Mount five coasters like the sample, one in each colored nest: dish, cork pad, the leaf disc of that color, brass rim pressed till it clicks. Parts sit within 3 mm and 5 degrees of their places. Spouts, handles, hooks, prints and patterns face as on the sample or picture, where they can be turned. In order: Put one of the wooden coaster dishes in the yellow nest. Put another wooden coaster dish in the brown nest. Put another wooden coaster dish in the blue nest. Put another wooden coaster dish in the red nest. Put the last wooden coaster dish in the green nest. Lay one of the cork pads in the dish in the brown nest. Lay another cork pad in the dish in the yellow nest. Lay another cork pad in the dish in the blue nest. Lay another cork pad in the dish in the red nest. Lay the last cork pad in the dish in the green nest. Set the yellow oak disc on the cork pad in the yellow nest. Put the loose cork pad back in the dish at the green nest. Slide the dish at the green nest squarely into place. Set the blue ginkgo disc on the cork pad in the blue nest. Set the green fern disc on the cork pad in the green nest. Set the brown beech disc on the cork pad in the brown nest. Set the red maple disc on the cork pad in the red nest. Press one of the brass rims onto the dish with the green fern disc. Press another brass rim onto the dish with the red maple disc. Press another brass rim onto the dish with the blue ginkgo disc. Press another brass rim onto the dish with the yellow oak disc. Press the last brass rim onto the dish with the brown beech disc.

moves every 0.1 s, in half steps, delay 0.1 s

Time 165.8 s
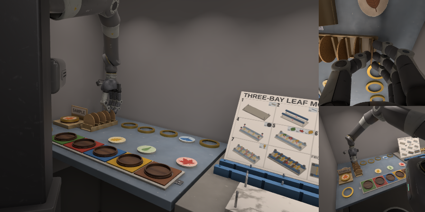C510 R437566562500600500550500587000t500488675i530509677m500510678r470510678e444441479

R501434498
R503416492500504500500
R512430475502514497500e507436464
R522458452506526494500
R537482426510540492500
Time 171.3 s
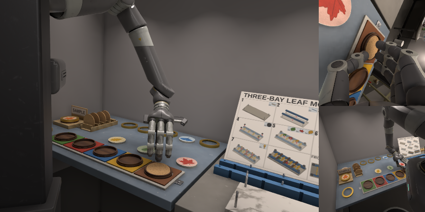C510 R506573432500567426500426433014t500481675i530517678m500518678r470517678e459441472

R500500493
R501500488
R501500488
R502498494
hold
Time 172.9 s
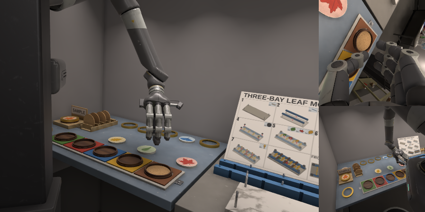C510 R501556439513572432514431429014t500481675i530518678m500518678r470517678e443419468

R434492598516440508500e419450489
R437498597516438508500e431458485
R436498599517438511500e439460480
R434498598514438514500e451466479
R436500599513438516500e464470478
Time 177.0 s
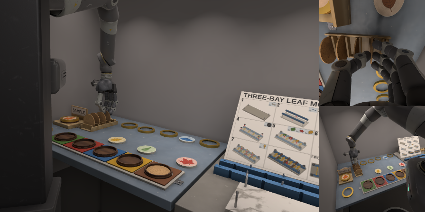C510 R432566553500600500550500587000t500487676i530509678m500510678r470509678e445436476

R500484500m500495498r500496499
R500464500
R502440497500502500500
R509428490503508499500
R530444474505520496500
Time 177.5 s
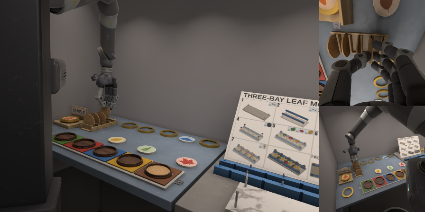C510 R433554552500600501552499585000t500488675i530509678m500509678r470509678e445427472

R551472457508536491500
R567492439512552489500e500440457
R576498426514560486500e486438457
R571502415512564482500e459442468
R556504410512566479500e439450480
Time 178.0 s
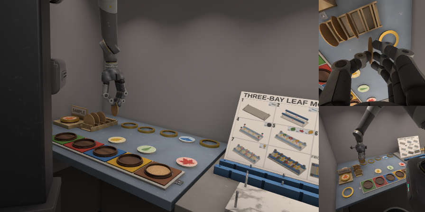C510 R451551535515598509585483550000t500488675i530509678m500509678r470509678e441410461

R541506407508566477500
R534506403504566476500
R531508400501566477500
R528510401500566476500
R527510402495566475500e446512519
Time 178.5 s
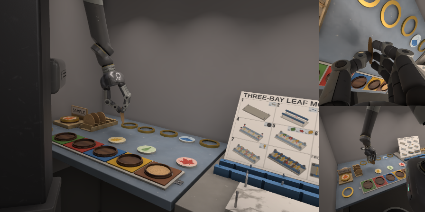C510 R462553507538593497592462490000t500488675i530509678m500509678r470509678e422404461

R528510401491568474500e466520523
R530510402488568475500e482528527
R531512403486566478500e494532530
R531512403483566482500e509536533
R533512401482566483500e524542533
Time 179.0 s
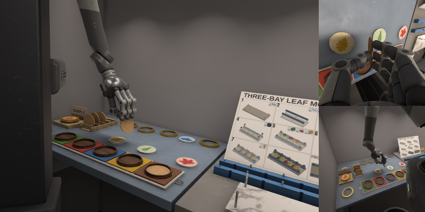C510 R470555479542582461560442444000t500488675i530509678m500509678r470509678e418411467

R534510403480566484500e539546531
R534510403477566487500
R534512403477566492500
R536514404477564494500
R529524421482552498500
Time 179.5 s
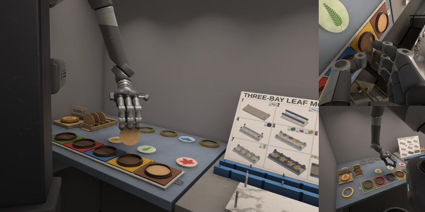C510 R479558451514566427512425435000t500488675i530509678m500509678r470509678e433424474

R521534444487538498500e565554510
R511536469491522499500
R503530488
R499518497
hold
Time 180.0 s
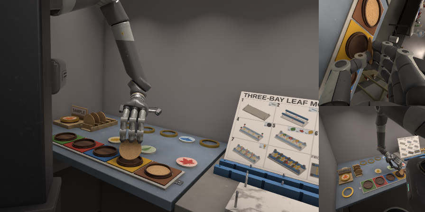C510 R481566442500561421500421439000t500488675i530509678m500509678r470509678e443435477

hold
hold
R500512500
R500524500
R501526498
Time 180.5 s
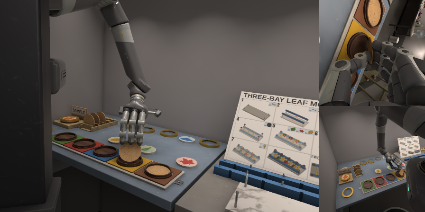C510 R481569442500561421500421439000t500488675i530509678m500509678r470509678e444437477

R501520498
R502516501
R501514503
R499510504
R499508504t500505498i500498499m500496498r500498499
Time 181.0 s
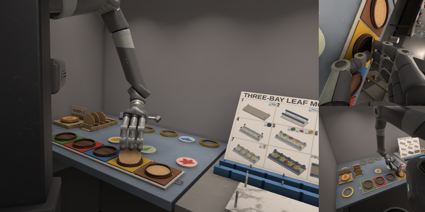C510 R482573443500561421500421439000t500487676i530509678m500509678r470509678e445441479

Rt500502500i500499500m500499500r500499500
R500498500t500499500i500501500m500501500r500501500
R499496502t500498499i500502500m500502500r500502500
R498496506t500497499i500504500m500504500r500504500
R499498509503500499500t500496499i500505500m500505500r500505500
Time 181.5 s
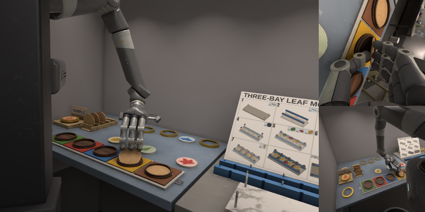C510 R481573444500561421500421439004t500485676i530511678m500511678r470511678e444441479

R499498509506500499500t500495500i500506500m500506500r500507500
R499498509507502500500t500497500
R499500512507500500500
R501500513506500502500r500501500
R501500513504500501500
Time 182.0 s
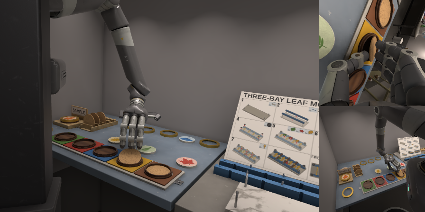C510 R481573447500566425500425434013t500481675i530517678m500517678r470518678e444438478

R501500510503500499500
R500500507503500499500
R500500500
R501500491
R501500488
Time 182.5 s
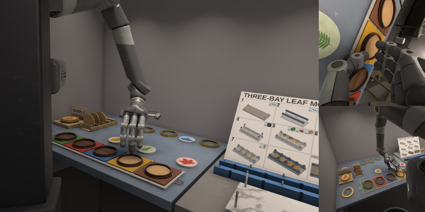C510 R481573448500567426500426433013t500481675i530517678m500517678r470518678e444438477

R499500490
R500498493
Re508496496
R498498499
hold
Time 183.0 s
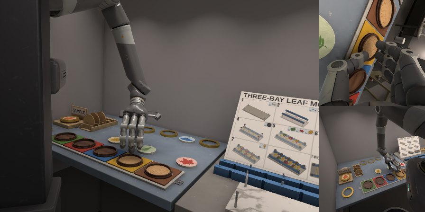C510 R481573446500567426500426433013t500481675i530517678m500517678r470518678e445437477

hold
R500500500
R500498500
R500484500
R499464502500498500500
R493442510503492499500
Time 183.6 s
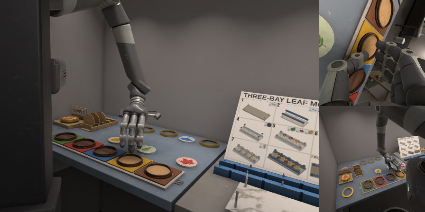C510 R481570446500567426500426433013t500481675i530517678m500517678r470518678e444433476

R484426523504482501500
R469434546511462502500e437422472
R456452569517446504500
R448474581518436505500
R446492584519432508500
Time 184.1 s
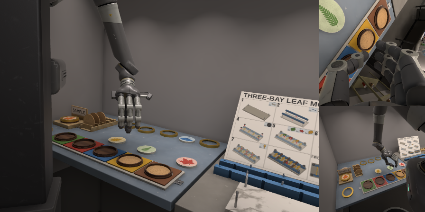C510 R474555459522575438525434429013t500481675i530517678m500517678r470518678e426414469

R449498584517432511500
R451498583517432514500e460464473
R450498585515432517500e476466472
R451498583514434519500e483472474
R451500583511434519500e494478477
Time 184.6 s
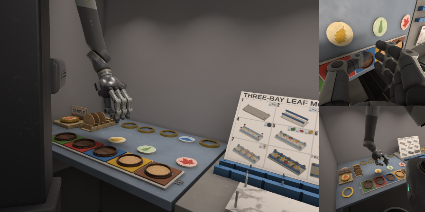C510 R461554483542587473573450453013t500481675i530517678m500517678r470518678e415404462

R451500583508432520500e509482480
R456498584504432522500
R456498586503432524500
R458500587500434524500
R456500586497434522500
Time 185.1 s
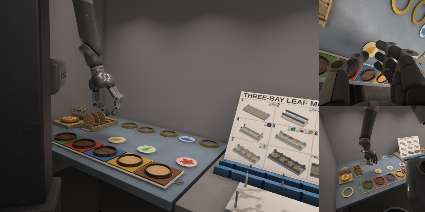C510 R447554508530595502595469509013t500481675i530517678m500517678r470518678e422402459

R459500586495434521500
R460500584493436522500e589536511
R460500584489436519500e593552519
R461500582488438518500e579562526
R464506575487446515500
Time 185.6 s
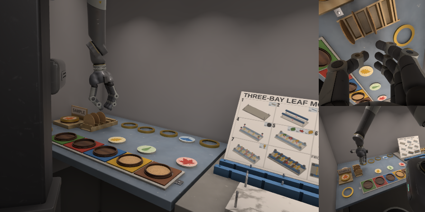C510 R435554532509599507574489566013t500481675i530517678m500517678r470518678e443413463

R468512565489452512500
R478520543493466507500
R491528520497484505500
R497522505499496502500
hold
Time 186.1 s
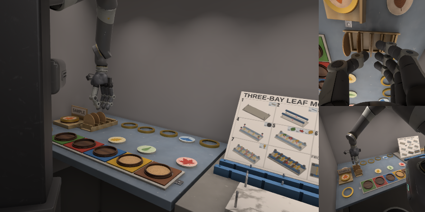C510 R428559544500600499550501587013t500481675i530517678m500517678r470518678e447426471

hold
hold
hold
R500510500
R501520498500502500500
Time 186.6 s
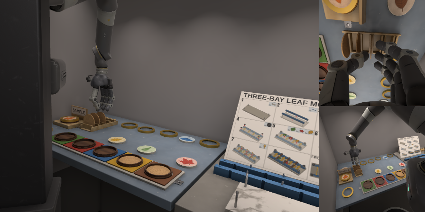C510 R428560544500600500550500586013t500481675i530517678m500517678r470518678e446427471

R501524498
R500524500
R497520501t500502499i500499499m500498499r500498499
R498514499t500502500i500497500m500497500r500496500
Rt500504500i500496500m500495500r500495500
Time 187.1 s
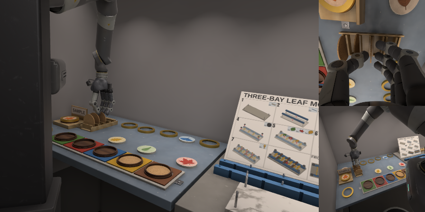C510 R428566544500600500551500586012t500481675i530516677m500517678r470517678e446430473

Rt500503501
Rt500504500i500496500m500495500r500495500
R500500500t500504500i500496500m500495500r500495500
Rt500505500i500496500m500495500r500495500
Ri500496500m500496500r500496500
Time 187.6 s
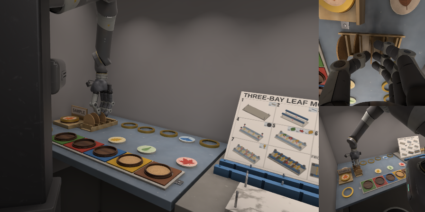C510 R428566544500600500551500586001t500486676i530511678m500510678r470510678e446430473

R500500500t500501500i500501500m500499500r500499500
Rt500503498i500500499m500498498r500498498
Rt500506497i500498499m500496498r500497498
R500498500t500507497i500497499r500496498
R500484500
R500464500t500507497m500495498
R502440497503502499500e507462476
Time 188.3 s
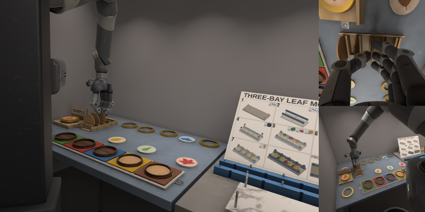C510 R428564544500600500551500586000t500487676i530509677m500509678r470509678e446428472

R505428489504506498500
R519446465508518496500
R531472444513530492500
R539490428516538484500
R542496420517542482500
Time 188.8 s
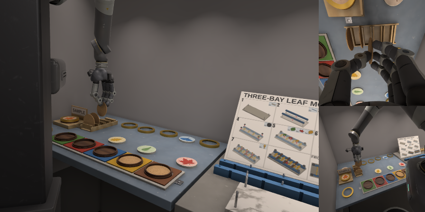C510 R434551535506599508565490576000t500488675i530509677m500509678r470508678e442410460

R539500420517544482500
R540502423513542480500
R537502426512540479500
R532502427510540478500
R525504430507540478500
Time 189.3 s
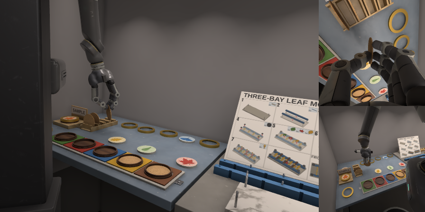C510 R445551513528595515585468542000t500488675i530509677m500509678r470508678e419398455

R524504432506538477500
R522508421505542475500
R516512405504552469500
R508516392500556464500
R502520390498556463500
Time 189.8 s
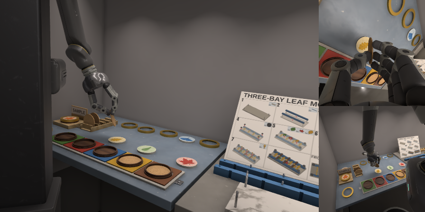C510 R451553489553585502585447502000t500488675i530509677m500509678r470508678e395403458

R502522390495556465500
R500522389491556467500
R499530405487548472500
R498540428488536478500i500497499
R499542456492524487500
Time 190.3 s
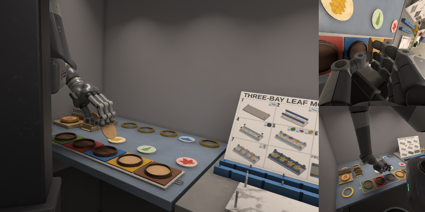C510 R451559460568565467559424471000t500488675i530509677m500509678r470508678e385420470

R499538480496512495500
R500526493e507528519
R499512497
hold
hold
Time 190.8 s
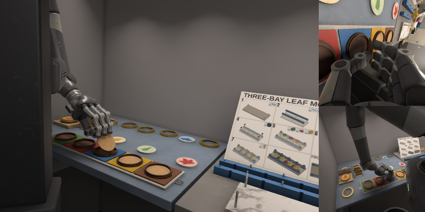C510 R451566456568561460553421468000t500488675i530509677m500509678r470508678e385427474

R500502500
R500512500
R500524500
R502524501
R502520501
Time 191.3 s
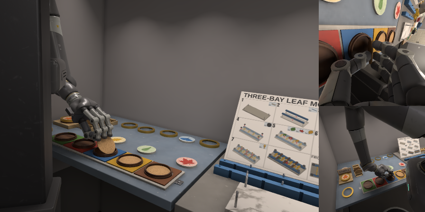C510 R451570456568561460553421469000t500488675i530509677m500509678r470508678e384431476

R500516500
R497514501
R496512502
R496508502t500505498m500496499r500498500
Rt500502500i500499500m500499500r500499500
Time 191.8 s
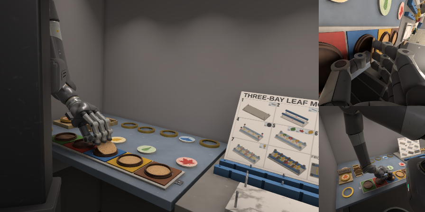C510 R450573456568561460553421469000t500487676i530509677m500509678r470508678e384434477

R500498500t500500499i500501500m500501500r500501500
R497496501t500499500i500502500m500502500r500502500
R494496501t500497500i500504500m500504500r500504500
R493498503501500503500t500496500i500505500m500505500r500505500
R492500504t500495500i500506501m500506500r500507500
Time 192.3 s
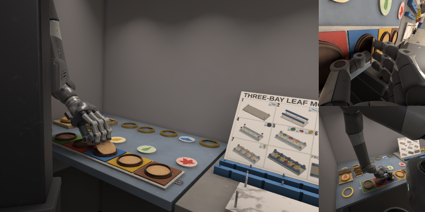C510 R449573456568562460554422468006t500484676i530513678m500513678r470512678e384433477

R492500504502500504500t500497500
R491500506503500507500i500503500
R490498508503500507500
R490500508504500505500
R491500506
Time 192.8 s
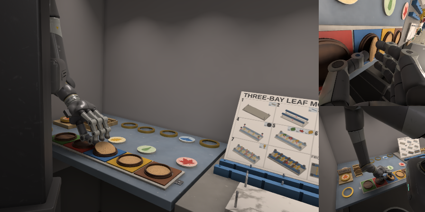C510 R447573458565566462557425466013t500481676i530517678m500517678r470517678e385430476

R493500503
R500500500
R508500496
R509500494
R509500494
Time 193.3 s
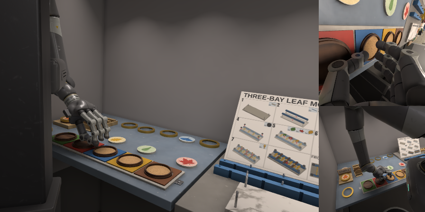C510 R447573458564567462557425466013t500481676i530518678m500517678r470517678e385430476

R508500496
R504498498
hold
hold
hold
R500484500
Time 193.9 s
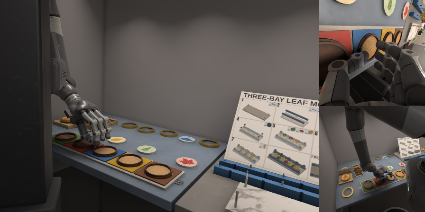C510 R448573457564567462557425466013t500481676i530518678m500517678r470517678e385430476

R499466502501498503500e514462483
R496444509502494504500e515436467
R493428522503488507500e510420449
R482432548505472513500e508414438
R473448573508456520500e510420435
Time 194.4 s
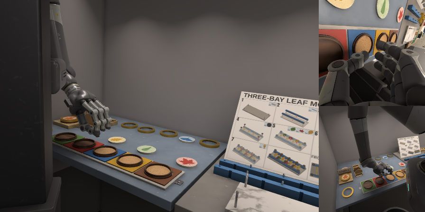C510 R447559461564570469563429470013t500481676i530518678m500517678r470517678e388412465

R469472590508446527500
R467490599506440531500
R467498603502440533500
R468500601498440532500
R472500592495446528500
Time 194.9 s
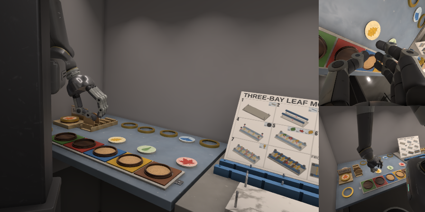C510 R437554488548587503587451508013t500481676i530518678m500517678r470517678e396400455

R477498581495454525500
R477500576493456524500
R480500573493458522500
R482500570491462520500
R480500569489462519500
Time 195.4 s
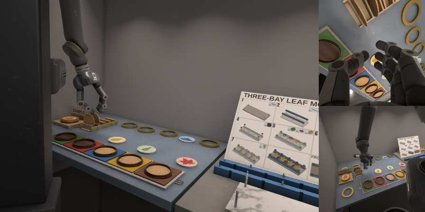C510 R430554510524596513583472549013t500481676i530518678m500517678r470517678e418400457

R479502570488460518500e602536520
R478502572485460519500e606550525
R478504572485462519500e596562529
R480510569484464516500
R483516558487468513500
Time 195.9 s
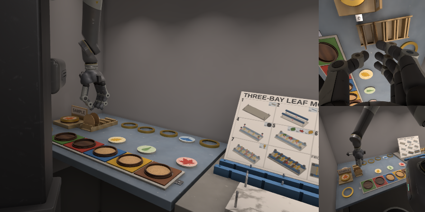C510 R424554529505600505561493579013t500481676i530518678m500517678r470517678e442414464

R487524534493480507500
R494526513498492503500
R499516502
R500504500
hold
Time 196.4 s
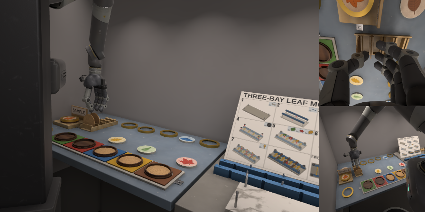C510 R422559536500600500551500586013t500481676i530518678m500517678r470518678e445422469

hold
R500510500
R500520500
R497524501
R500524500t500501500m500499500
